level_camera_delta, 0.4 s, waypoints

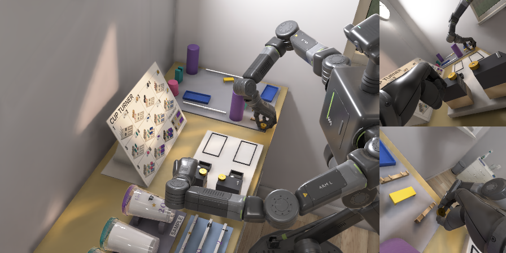R 378 1207 1513, 0 100 0, 100 0 -3, 17, tips 15 31 124, 24 63 125, 5 62 124, -10 40 62, -21 40 56. L 70 1112 1105, 13 84 53, -13 54 -83, 0, tips 21 -44 80, 17 -50 125, 6 -43 75, -10 -40 67, -22 -39 60. Base. Camera 2029, 3 63 77, 100 -6 0

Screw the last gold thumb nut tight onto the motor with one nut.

R499501500500500500485t503530487i498483494m500484493r500501496l500501497 L501514502498500499500t500500500i496494500m500500501r500500501l500500501 B500500500
